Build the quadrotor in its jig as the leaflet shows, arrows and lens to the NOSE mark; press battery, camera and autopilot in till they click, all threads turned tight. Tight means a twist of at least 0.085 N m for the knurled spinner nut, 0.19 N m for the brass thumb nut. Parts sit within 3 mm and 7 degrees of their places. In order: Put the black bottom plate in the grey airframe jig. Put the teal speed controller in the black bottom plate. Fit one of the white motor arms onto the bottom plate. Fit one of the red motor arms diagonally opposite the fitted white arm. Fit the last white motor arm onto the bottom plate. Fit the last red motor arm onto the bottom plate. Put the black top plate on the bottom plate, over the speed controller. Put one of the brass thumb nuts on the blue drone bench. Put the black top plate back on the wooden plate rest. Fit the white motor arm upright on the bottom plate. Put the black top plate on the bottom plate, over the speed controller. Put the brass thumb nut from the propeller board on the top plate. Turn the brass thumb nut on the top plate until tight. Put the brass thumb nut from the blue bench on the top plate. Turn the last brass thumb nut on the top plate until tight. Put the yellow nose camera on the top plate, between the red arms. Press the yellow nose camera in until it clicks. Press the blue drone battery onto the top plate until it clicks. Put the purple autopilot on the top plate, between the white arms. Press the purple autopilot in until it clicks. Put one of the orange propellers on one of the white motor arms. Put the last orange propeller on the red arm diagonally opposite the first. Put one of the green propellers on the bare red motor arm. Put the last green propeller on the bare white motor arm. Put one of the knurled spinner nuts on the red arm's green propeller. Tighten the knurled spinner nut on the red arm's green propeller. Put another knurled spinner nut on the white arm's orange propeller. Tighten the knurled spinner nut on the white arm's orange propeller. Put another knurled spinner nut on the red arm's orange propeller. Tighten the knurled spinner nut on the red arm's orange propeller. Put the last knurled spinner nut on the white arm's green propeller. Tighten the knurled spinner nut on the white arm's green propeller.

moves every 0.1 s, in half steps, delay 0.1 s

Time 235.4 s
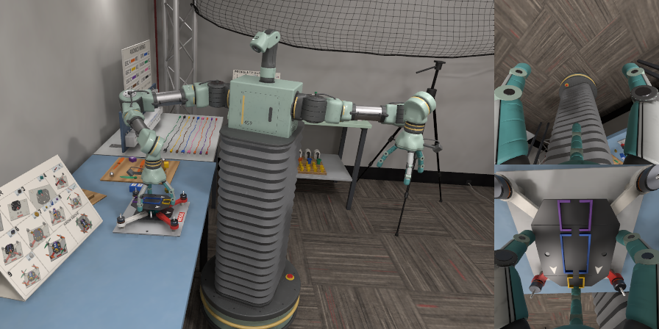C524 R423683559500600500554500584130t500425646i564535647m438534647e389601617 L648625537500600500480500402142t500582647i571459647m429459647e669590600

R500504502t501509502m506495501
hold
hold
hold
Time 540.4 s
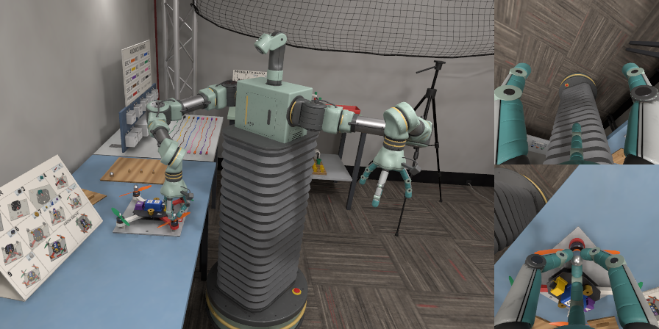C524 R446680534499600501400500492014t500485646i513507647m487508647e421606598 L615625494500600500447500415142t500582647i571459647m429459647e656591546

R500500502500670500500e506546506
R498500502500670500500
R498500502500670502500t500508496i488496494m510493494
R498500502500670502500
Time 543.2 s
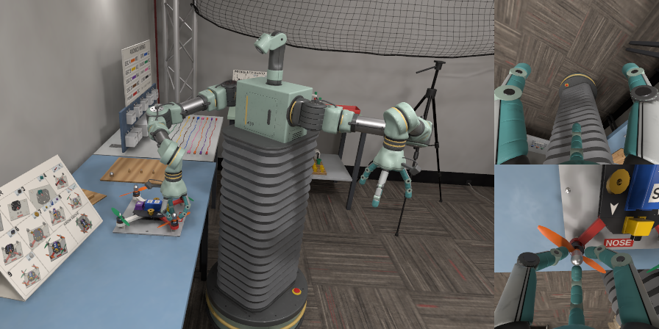C524 R446680534500600501533500594030t500477646i520511647m480512647e421607599 L615625494500600500447500415142t500582647i571459647m429459647e656591546

R500498502500332500500
R500496502500332500500
R500496502500332500500e504474490
R500496502500332500500
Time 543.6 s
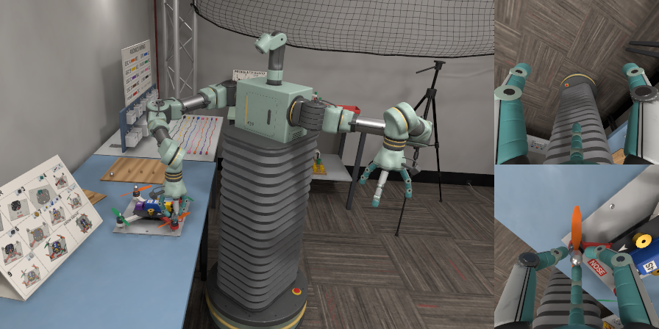C524 R446680534499600500447499585030t500477646i520511647m480512647e421601597 L615625494500600500447500415142t500582647i571459647m429459647e656591546

R500498504500332498500
R500498504500332498500
R500498504500332498500
R500498504500332500500
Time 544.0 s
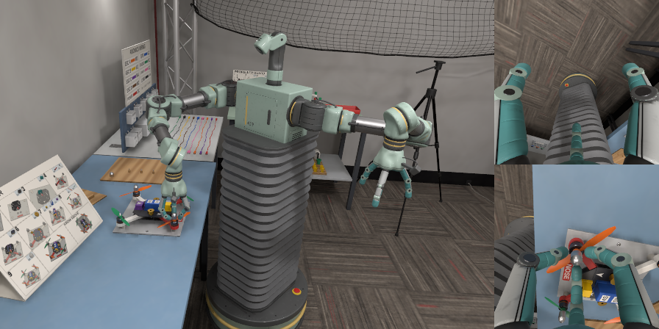C524 R446680534500600500401500511030t500477646i520511647m480512647e421598596 L615625494500600500447500415142t500582647i571459647m429459647e656591546

R500496504500332500500
R500496504500332500500t500502500i498499500m502499500
R500496502500334500500t500505500i496497500m504497500
R500498502500336500500i496497500
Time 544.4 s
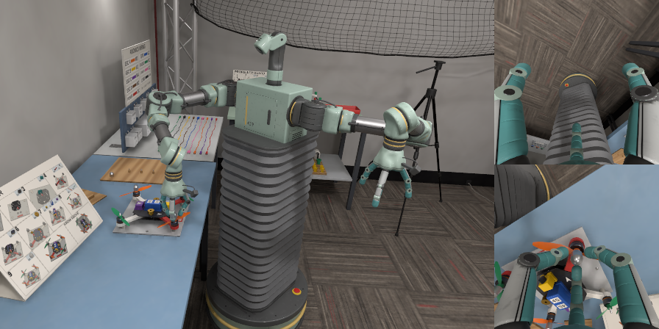C524 R446680534500600500422500438029t500478646i519511647m481511647e422594596 L615625494500600500447500415142t500582647i571459647m429459647e656591546

R500498502500374500500t500505500i495497500m504497500
R500498502500422500500t500504500i495498500m505498500
R500498504t500504500i495498500m505498500
R500496504500488500500t500505500i499500500m502499500
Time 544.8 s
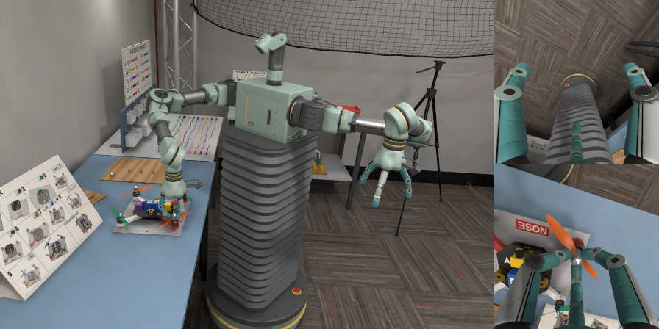C524 R446680534500600500477500403017t500484647i514508647m485508647e423592595 L615625494500600500447500415142t500582647i571459647m429459647e656591546

Rt500502499i496497498m504498498
Rt500505497i492494495m509495495
R500498502t500507496i488492493m512493493
R500498502500520500500
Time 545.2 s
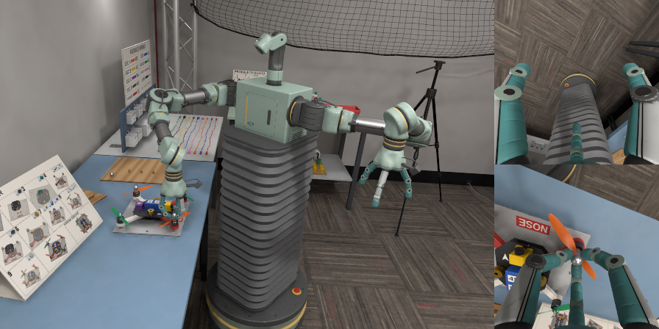C524 R446680534500600500478500402015t500485646i513508647m486507646e423592595 L615625494500600500447500415142t500582647i571459647m429459647e656591546

R500498502498564500500t500507496m511495494
R500498502498612500500
R500498502498646500500e496526506
R500498502500662500500m510495495
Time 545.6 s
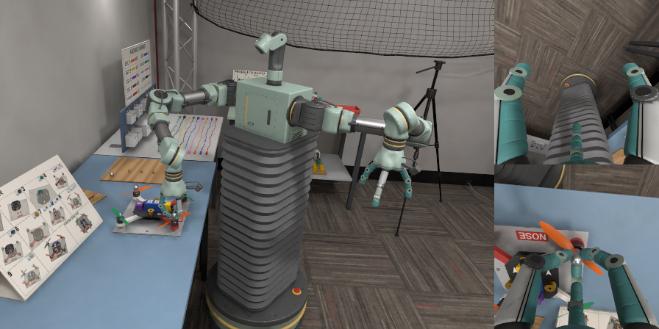C524 R446680534500600499447499415014t500484646i513507647m487507646e423592595 L615625494500600500447500415142t500582647i571459647m429459647e656591546

R500498502500666500500
R500498502500668500500
R502498502500668500500
R500498502498668500500
